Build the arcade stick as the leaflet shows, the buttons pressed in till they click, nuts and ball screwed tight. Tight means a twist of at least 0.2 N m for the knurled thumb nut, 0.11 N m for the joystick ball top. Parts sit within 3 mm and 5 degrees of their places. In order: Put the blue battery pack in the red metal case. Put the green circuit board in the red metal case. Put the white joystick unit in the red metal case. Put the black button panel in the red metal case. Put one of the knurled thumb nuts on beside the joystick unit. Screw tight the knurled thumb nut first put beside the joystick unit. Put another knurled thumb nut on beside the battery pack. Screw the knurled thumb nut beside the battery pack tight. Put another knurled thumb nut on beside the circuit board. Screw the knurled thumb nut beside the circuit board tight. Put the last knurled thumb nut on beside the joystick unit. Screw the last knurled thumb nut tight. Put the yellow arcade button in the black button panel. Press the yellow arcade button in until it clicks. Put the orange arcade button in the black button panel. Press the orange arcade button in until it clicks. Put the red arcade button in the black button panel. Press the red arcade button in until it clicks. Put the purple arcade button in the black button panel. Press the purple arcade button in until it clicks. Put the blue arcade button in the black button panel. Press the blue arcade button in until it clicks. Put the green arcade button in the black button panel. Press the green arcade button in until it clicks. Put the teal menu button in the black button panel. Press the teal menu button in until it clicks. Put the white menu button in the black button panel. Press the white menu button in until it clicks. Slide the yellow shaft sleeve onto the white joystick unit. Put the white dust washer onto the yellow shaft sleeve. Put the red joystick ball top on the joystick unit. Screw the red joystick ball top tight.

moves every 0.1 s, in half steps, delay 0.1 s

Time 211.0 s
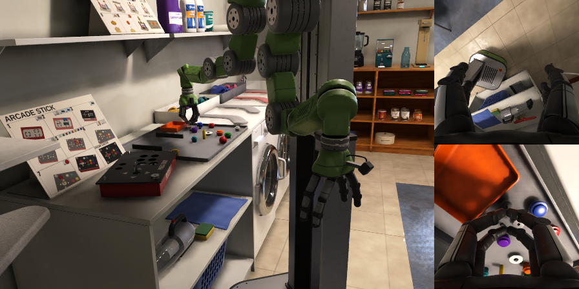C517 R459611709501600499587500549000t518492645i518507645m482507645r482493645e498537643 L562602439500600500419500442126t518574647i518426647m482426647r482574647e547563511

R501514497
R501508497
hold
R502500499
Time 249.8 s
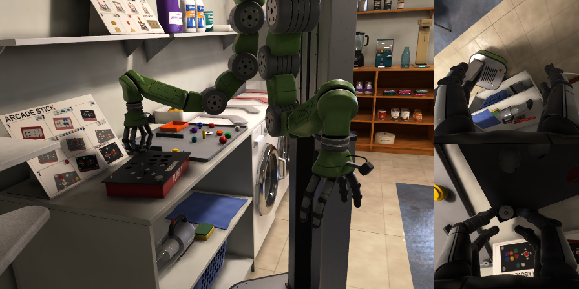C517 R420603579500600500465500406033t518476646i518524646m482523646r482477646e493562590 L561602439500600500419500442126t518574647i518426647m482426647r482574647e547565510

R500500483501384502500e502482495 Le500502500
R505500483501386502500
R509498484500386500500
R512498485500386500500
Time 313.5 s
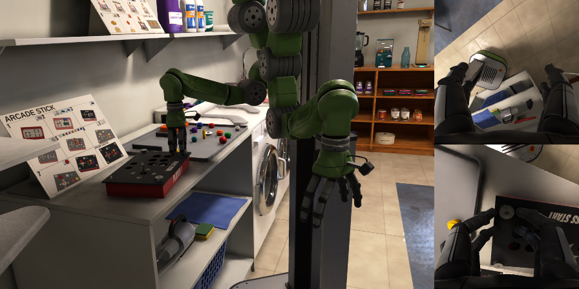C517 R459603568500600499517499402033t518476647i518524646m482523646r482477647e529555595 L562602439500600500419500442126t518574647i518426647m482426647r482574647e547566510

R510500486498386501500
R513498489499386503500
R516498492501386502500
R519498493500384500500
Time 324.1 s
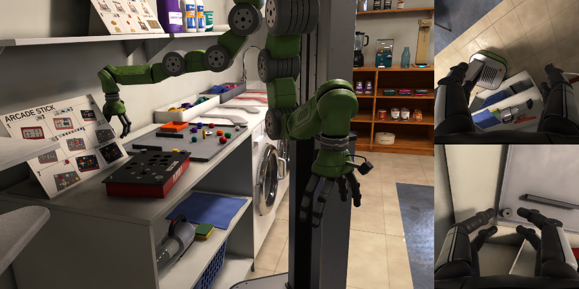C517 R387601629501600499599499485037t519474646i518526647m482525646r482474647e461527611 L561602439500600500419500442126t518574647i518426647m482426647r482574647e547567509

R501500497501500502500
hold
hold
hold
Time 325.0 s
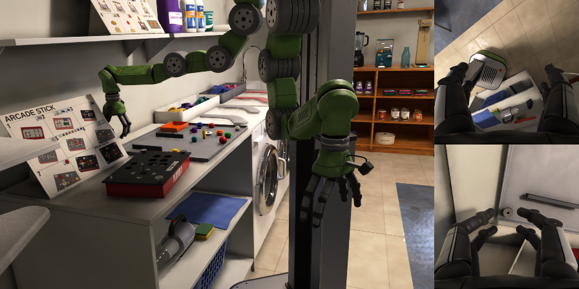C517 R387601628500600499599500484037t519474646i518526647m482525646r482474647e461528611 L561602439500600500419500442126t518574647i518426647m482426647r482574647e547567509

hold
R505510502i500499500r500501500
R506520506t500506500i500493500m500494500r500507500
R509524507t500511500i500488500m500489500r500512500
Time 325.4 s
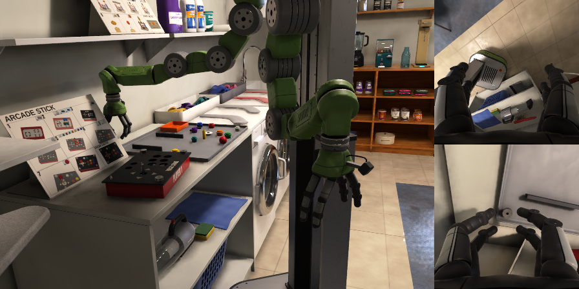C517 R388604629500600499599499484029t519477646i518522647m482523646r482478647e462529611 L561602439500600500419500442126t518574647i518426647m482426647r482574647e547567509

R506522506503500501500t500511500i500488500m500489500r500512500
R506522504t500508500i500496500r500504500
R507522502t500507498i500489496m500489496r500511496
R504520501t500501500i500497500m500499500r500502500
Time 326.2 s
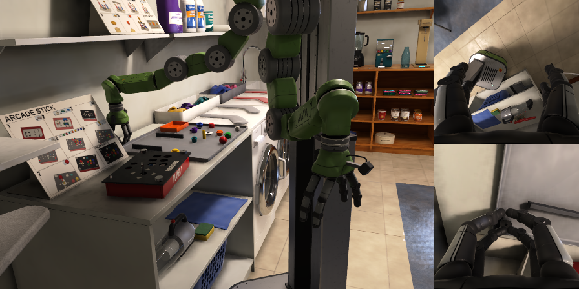C517 R389613630500600500599500485000t519492645i518505644m482507644r482494644e462532611 L561602439500600500419500442126t518574647i518426647m482426647r482574647e547567509

R502500499t500499501i500500501m500500501r500500501
Rt500499501i500504502m500503502r500497502
hold
hold
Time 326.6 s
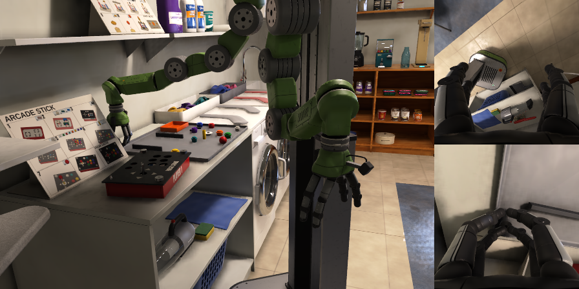C517 R388613630500600500599500484003t519490646i518509646m482509646r482491646e461532611 L561602439500600500419500442126t518574647i518426647m482426647r482574647e547567509

hold
Rr500498500
hold
R502500499m500503500
hold
Rm500503501
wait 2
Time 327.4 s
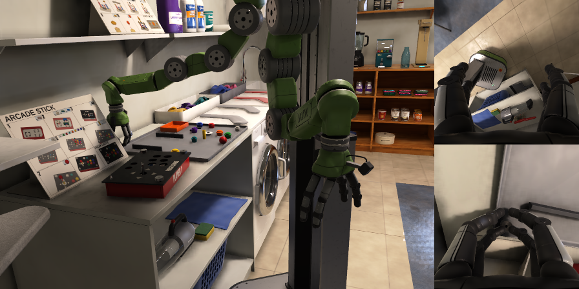C517 R388613630500600500599500484005t519490646i518510647m482511646r482490646e461532612 L561602439500600500419500442126t518574647i518426647m482426647r482574647e547567509

Rr500499501
R503502501
hold
Rr500499501
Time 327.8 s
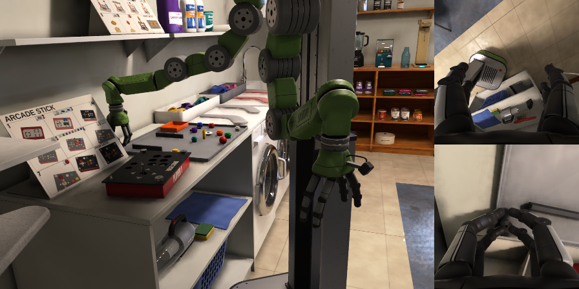C517 R388613630500600500599500484005t519490646i518510647m482511646r482490646e461532612 L562602439500600500419500442126t518574647i518426647m482426647r482574647e547567509

R502500499
hold
R507502502m500501501
R513502508
R519502512
R522502514r500499501
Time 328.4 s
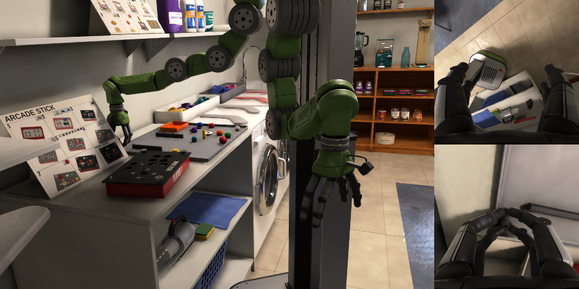C517 R390613631500600500599500484005t519490646i518510647m482510647r482490647e463534612 L561602439500600500419500442126t518574647i518426647m482426647r482574647e547567509

R522502514r500499501
R522502514
R522504514
R520504514
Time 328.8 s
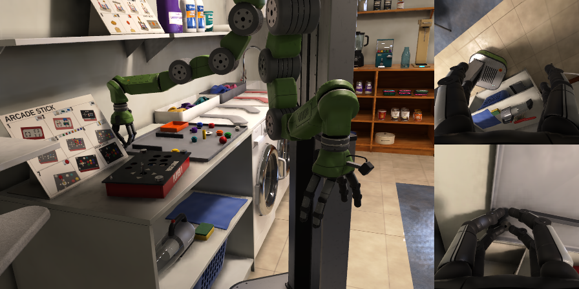C517 R393613634499600500599501484005t519490646i518510647m482511647r482489647e467536613 L562602439500600500419500442126t518574647i518426647m482426647r482574647e547567509

R517504511m500499500
R511504507
Rm500499499
Rr500500499
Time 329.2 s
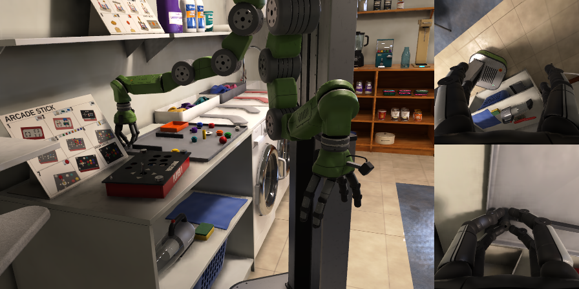C517 R395613636499600500599501484005t519490646i518510647m482511647r482489647e468537613 L562602439500600500419500442126t518574647i518426647m482426647r482574647e547567509

hold
R502490499t500494500i500506500m500505500r500494500
R504476499t500489500i500511500m500513500r500487500
R501466489500510500500t500486500i500515500m500516500r500485500
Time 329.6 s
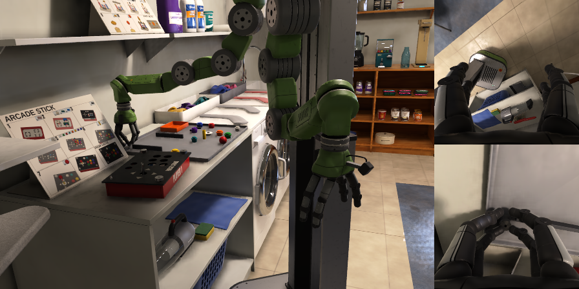C517 R395611636500600500599500484015t519484646i518515647m482515646r482484647e469536613 L561602439500600500419500442126t518574647i518426647m482426647r482574647e547567509

R495464468499526498500i500511500m500511500r500490500
R492470458501530497500
R493478462502526499500r500499500
R496486476500518500500
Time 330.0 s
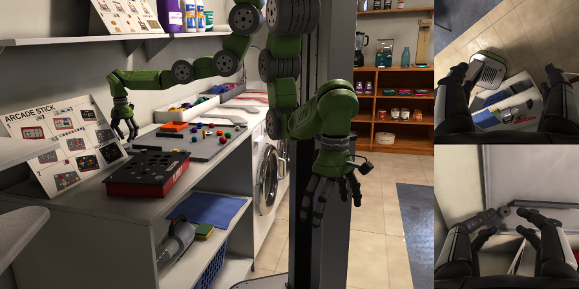C517 R394605628500600501593500464036t519474646i518526647m482526646r482474647e468535609 L561602439500600500419500442126t518574647i518426647m482426647r482574647e547567509

R499494490
hold
hold
hold
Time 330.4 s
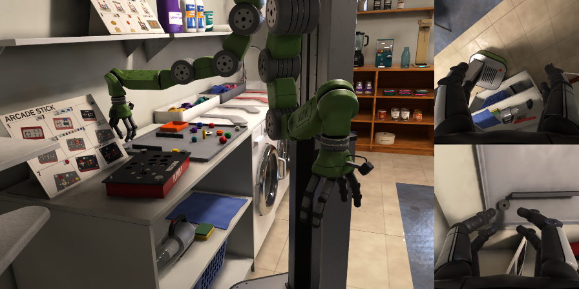C517 R393605627501600500593499463036t519474646i518526647m482526646r482474647e468535609 L561602439500600500419500442126t518574647i518426647m482426647r482574647e547567509

hold
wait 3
R501498497
hold
hold
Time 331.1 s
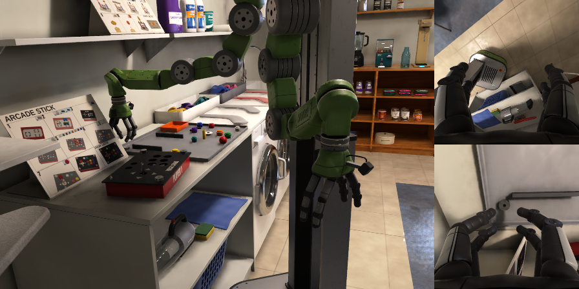C517 R393605627501600500593499463036t519474646i518526647m482526646r482474647e468535609 L561602439500600500419500442126t518574647i518426647m482426647r482574647e547567509

hold
R500514500
R497532499
R497540499
R497540499499502503500
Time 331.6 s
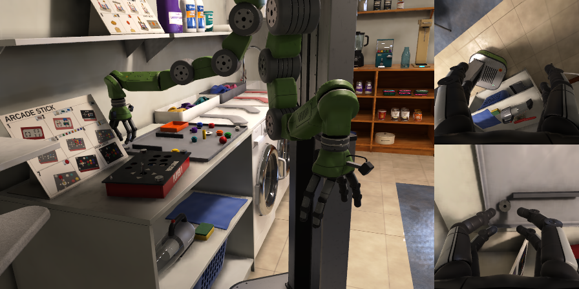C517 R392610627501600500593499463036t519474646i518526647m482526646r482474647e466536609 L561602439500600500419500442126t518574647i518426647m482426647r482574647e547567509

R500534500
R503522501
R504512499
hold
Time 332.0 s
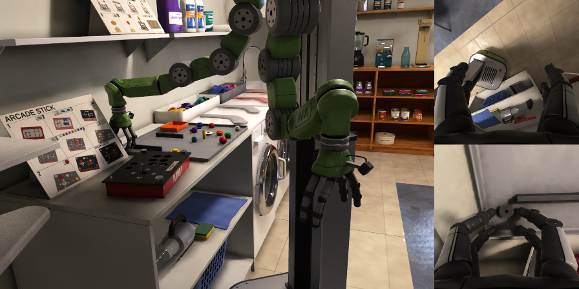C517 R392616627500600500593499462036t519474646i518526647m482526646r482474646e466538609 L561602439500600500419500442126t518574647i518426647m482426647r482574647e547567509

R502498499
hold
hold
hold
Rt500505500i500494500m500495500r500505500
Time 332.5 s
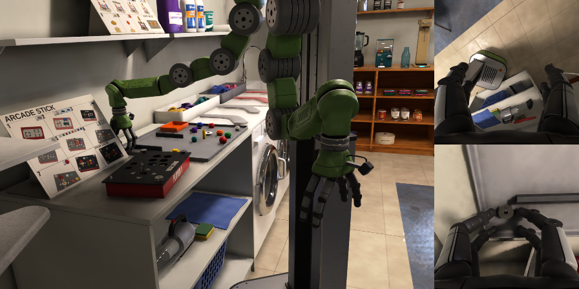C517 R392616627500600500593500462035t519475646i518526647m482526646r482475646e466538609 L561602439500600500419500442126t518574647i518426647m482426647r482574647e547567509

Rt500511500i500489500m500489500r500511500
Rt500506500i500495500m500494500r500505500
Rt500504499i500493498m500493498r500507498
Rt500507497i500488495m500489496r500511496
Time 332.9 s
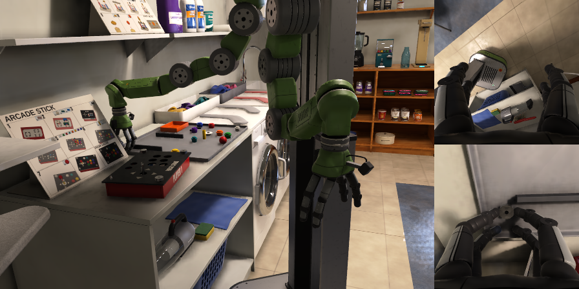C517 R392616627500600500593500462022t519481647i518519647m482518646r482482646e466538609 L561602439500600500419500442126t518574647i518426647m482426647r482574647e547567509

Rt500511495i500483493m500485494r500515494
R502482499t500511496
R502456499t500512496i500484495r500507498
R514434491500492500500m500496499
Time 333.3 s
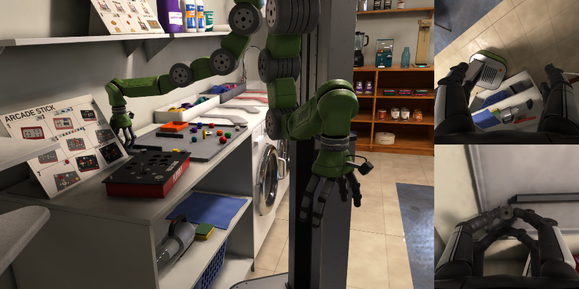C517 R392612627500600500593500462019t519483646i518518646m482507642r482494642e467537609 L561602439500600500419500442126t518574647i518426647m482426647r482574647e547567509

R533420480500476500500
R559434463499454498500t500511496i500483494
R583464446501430497500
R598488434501416497500e593514463
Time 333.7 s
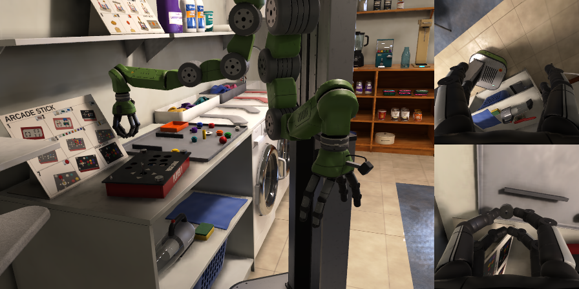C517 R403599620499600500600501494019t519483646i518518646m482507642r482494643e480539604 L561602439500600500419500442126t518574647i518426647m482426647r482574647e547567509

R603496430499412498500
R594498429499412496500
R579502424499412496500
R555500413499414496500e550510474
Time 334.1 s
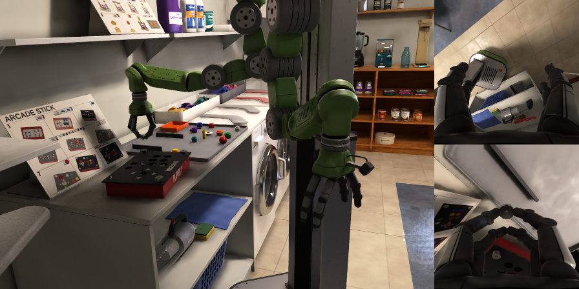C517 R423599604499600500583501556019t519483646i518518646m482507642r482494643e500541597 L562602439500600500419500442126t518574647i518426647m482426647r482574647e547567509

R529498401499412498500e525516474
R505498392499412498500
R490496385499412498500
R480494382499414498500
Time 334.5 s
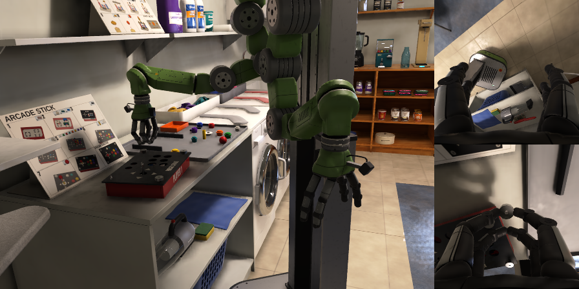C517 R425598582500600501532499595019t519483646i518518646m482507642r482494643e501541591 L562602439500600500419500442126t518574647i518426647m482426647r482574647e547567509

R478494381499414498500
R479494378497412499500
R480494380496412501500
R480494380496412501500
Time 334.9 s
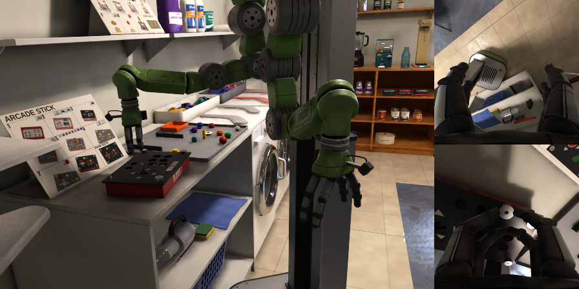C517 R420597556501600501468499595019t519483646i518518646m482507642r482494643e492537582 L561602439500600500419500442126t518574647i518426647m482426647r482574647e547567509

R480494382498414501500
R479494385498416501500
R478494389498418501500
R484500406496434501500e465484447
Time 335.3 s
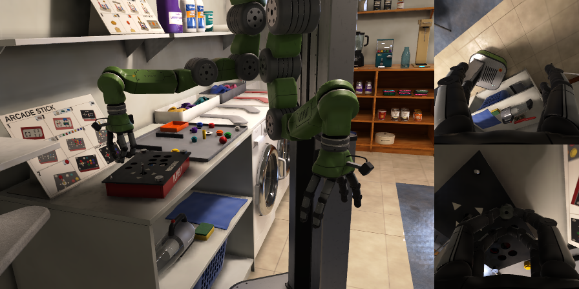C517 R415596531501600502418500557019t519483646i518518646m482507642r482494643e482531568 L561602439500600500419500442126t518574647i518426647m482426647r482574647e547567509

R495512436496460501500e481500464
R501516466496480501500e492506482
Re497504492
R502500499
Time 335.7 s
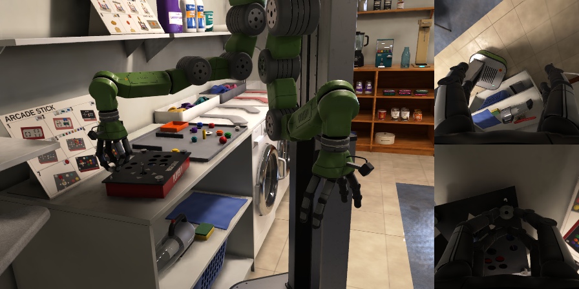C517 R415599521501600500409500540019t519483646i518518646m482507642r482494643e479531563 L562602439500600500419500442126t518574647i518426647m482426647r482574647e547567509

hold
hold
hold
hold
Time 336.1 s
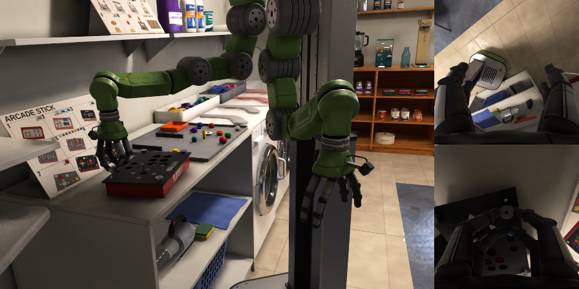C517 R414599521500600500409500541019t519483646i518518646m482507642r482494643e479531563 L562602439500600500419500442126t518574647i518426647m482426647r482574647e547567509

hold
R500498506
hold
R501500504
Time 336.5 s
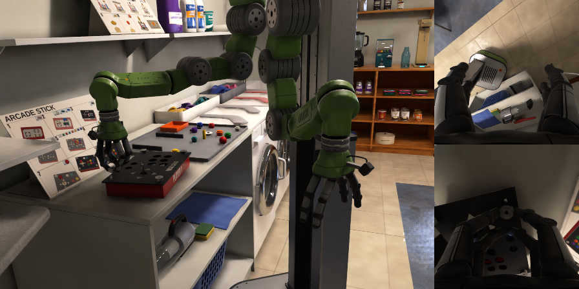C517 R414599521500600500409500541019t519483646i518518646m482507642r482494643e479531563 L562602439500600500419500442126t518574647i518426647m482426647r482574647e547567509

hold
hold
hold
R499498498500494500500
R498500494501490502500
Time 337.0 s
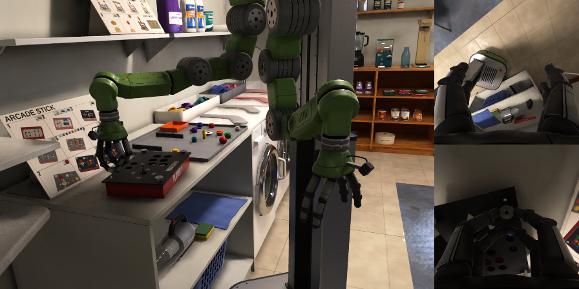C517 R414599521500600500408500539019t519483646i518518646m482507642r482494643e479531563 L562602439500600500419500442126t518574647i518426647m482426647r482574647e547567509

R497500492501488502500
R500500494500488500500
R497500492500490500500
R497500492500490500500
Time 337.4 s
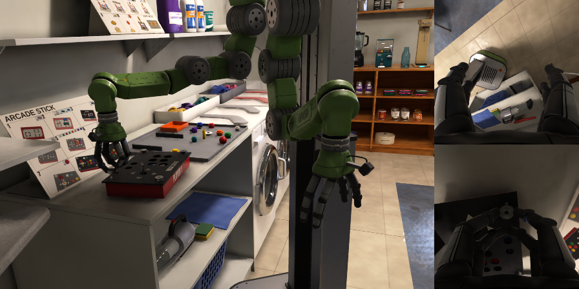C517 R413599519500600501405500531019t519483646i518518646m482507642r482494643e477530561 L562602439500600500419500442126t518574647i518426647m482426647r482574647e547567509

R499504496498492501500
R499506498498494501500
R503508501
R503508501
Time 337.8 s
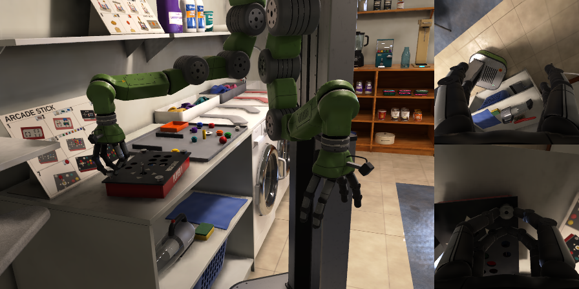C517 R413601518500600500404500527019t519483646i518518646m482507642r482494643e477530561 L562602439500600500419500442126t518574647i518426647m482426647r482574647e547567509

R503510503
R501508502
hold
hold
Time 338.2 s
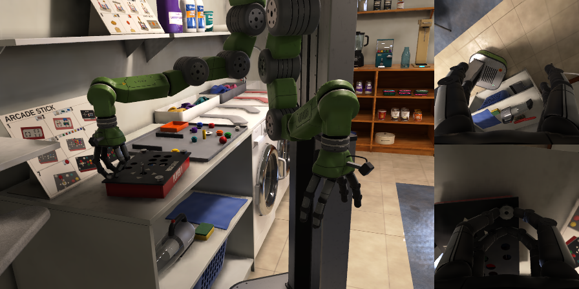C517 R413603518500600500404500527019t519483646i518518646m482507642r482494643e477531561 L562602439500600500419500442126t518574647i518426647m482426647r482574647e547567509

R506500500500524500500
R509500497500550500500
R513500494500578500500
R514498491500598500500
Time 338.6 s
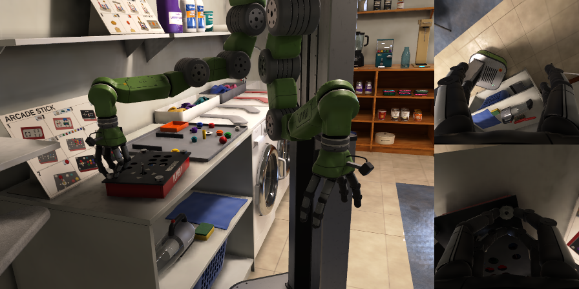C517 R414603517500600500419500558019t519483646i518518646m482507642r482494643e478533561 L562602439500600500419500442126t518574647i518426647m482426647r482574647e547567509

R512498487500608500500
R509500484501610502500
R505500483501610502500
R501500485498610501500
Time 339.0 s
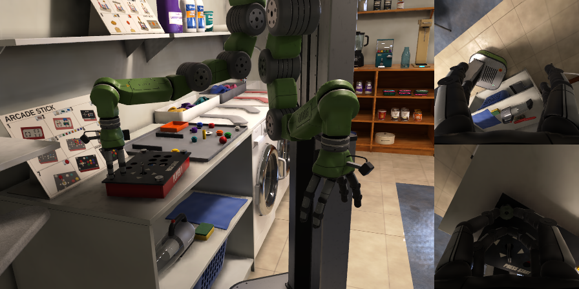C517 R416603514499600501487499599019t519483646i518518646m482507642r482494643e479536559 L562602439500600500419500442126t518574647i518426647m482426647r482574647e547567509

R497500484498612501500
R493500486500612500500
R491500486500610500500
R488500489498610501500
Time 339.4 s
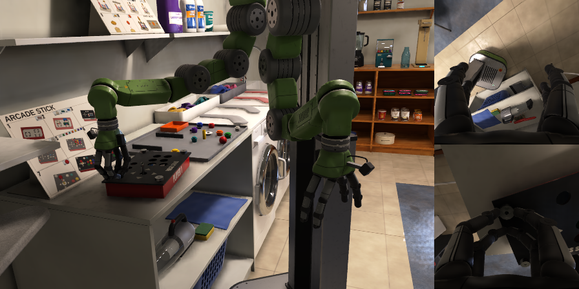C517 R415603510500600501565500576019t519483646i518518646m482507642r482494643e477537556 L562602439500600500419500442126t518574647i518426647m482426647r482574647e547567509

R485500493498610501500
R484500497500610500500
R483500500500610500500
R482500504499610503500
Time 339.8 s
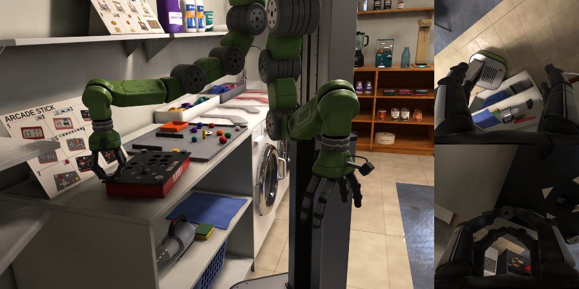C517 R411603509500600501600500504019t519483646i518518646m482507642r482494643e473536555 L562602439500600500419500442126t518574647i518426647m482426647r482574647e547567509

R484498508499610503500
R485500512498610501500
R488500513500610500500
R491500516500610500500
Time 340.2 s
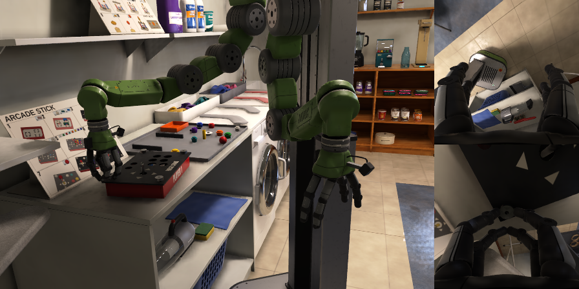C517 R408603511500600501562501422019t519483646i518518646m482507642r482494643e471536555 L562602439500600500419500442126t518574647i518426647m482426647r482574647e547567509

R494500519498610501500
R496500520498610501500
R501500521500610500500
R505500520500610500500
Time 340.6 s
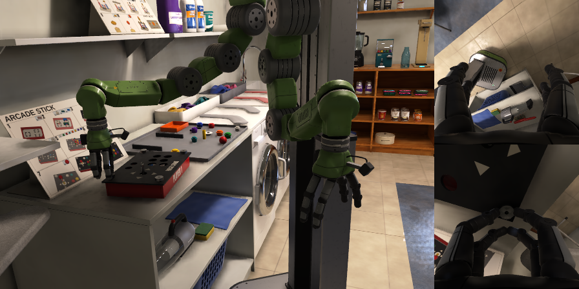C517 R407603514500600500495500400019t519483646i518518646m482507642r482494643e471539557 L562602439500600500419500442126t518574647i518426647m482426647r482574647e547567509

R508500518500612500500
R512500517500612500500
R513500514500610500500
R517500511500606500500
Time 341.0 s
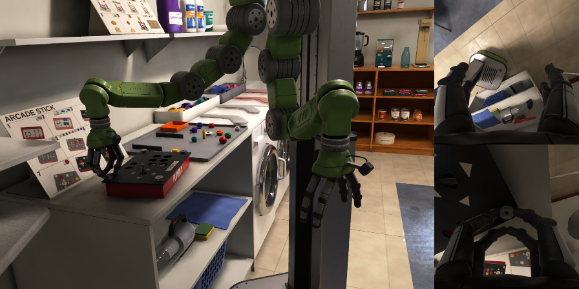C517 R408603517500600500422500437019t519483646i518518646m482507642r482494643e473544559 L561602439500600500419500442126t518574647i518426647m482426647r482574647e547567509

R515500507500588500500
R512500504500564500500
R507500502500536500500
hold
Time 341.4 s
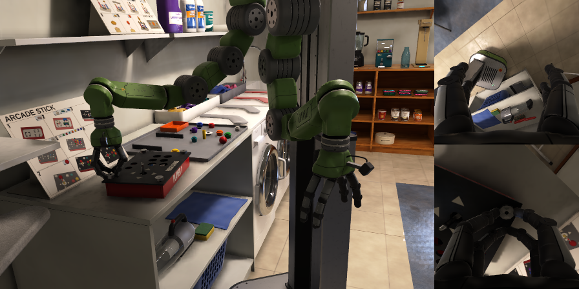C517 R411603518500600500402500482019t519483646i518518646m482507642r482494643e475546560 L562602439500600500419500442126t518574647i518426647m482426647r482574647e547567509

hold
hold
R501500502500496500500t500505498i500491497m500498499r500502499
R501500502500492500500t500501500i500499500m500499500r500501500
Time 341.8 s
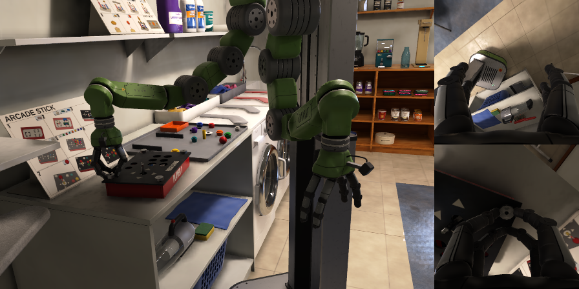C517 R411603518500600500402500482019t519483646i518518646m482507642r482494643e475546560 L562602439500600500419500442126t518574647i518426647m482426647r482574647e547567509

R498500501500480500500t500499500i500501500m500501500r500499500
R496500499500464500500t500499500i500502500m500502500r500498500
R491500499500434500500t500498500i500502500m500502500r500497500
R488498496500406500500t500497500i500502500m500503500r500497500
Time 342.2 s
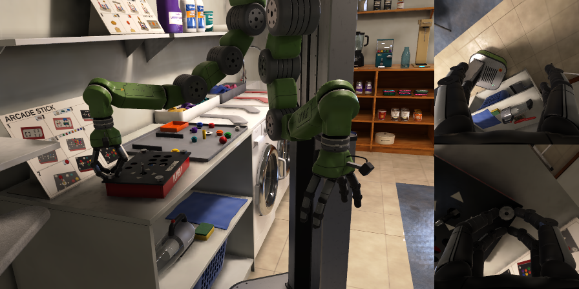C517 R409603518500600500411500454024t519481647i518521647m482509643r482492643e474545560 L562602439500600500419500442126t518574647i518426647m482426647r482574647e547567509

R489496491500392500500t500494500i500505500m500510502r500489502
R491496486500390500500i500504500m500512503r500488503
R493498486500390500500t500498500i500502500m500510503r500489503
R497498486500390500500m500507502r500493502
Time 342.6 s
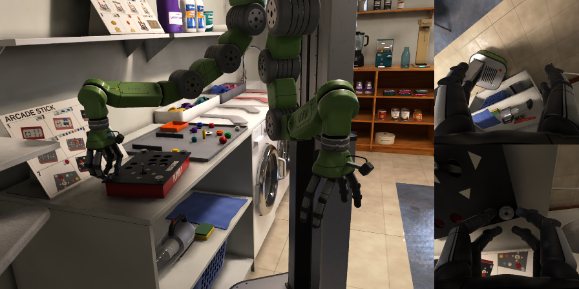C517 R407603515500600501473501404034t519475647i518525647m482520646r482480646e471540557 L561602439500600500419500442126t518574647i518426647m482426647r482574647e547567509

R501498485500390500500e496478489
R504498486498390501500e499482490
R508498487498390501500r500499500e501488491
R512500487500390500500r500499500e504492492
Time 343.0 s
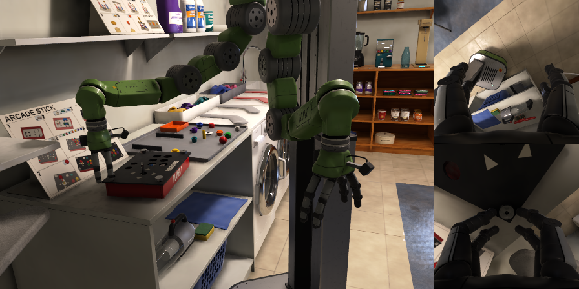C517 R407603511500600500553500415033t519476647i518525647m482523646r482477646e471536555 L562602439500600500419500442126t518574647i518426647m482426647r482574647e547567509

R513498489500390500500e506492494 Le500502500
R516498492500390500500
R518498496500390500500
R519498500500392500500
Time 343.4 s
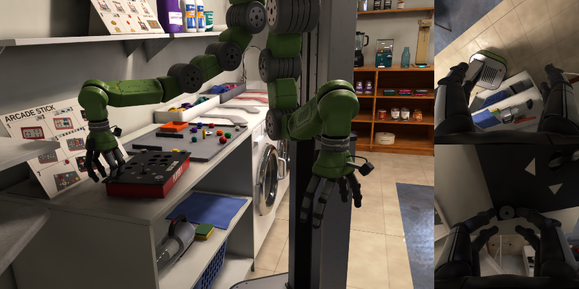C517 R410603509500600501598500482033t519476647i518525647m482523646r482476646e473536554 L562602439500600500419500442126t518574647i518426647m482426647r482574647e547567509

R520498504500392500500
R519500506500390500500
R516500509500390500500
R515498514500390500500
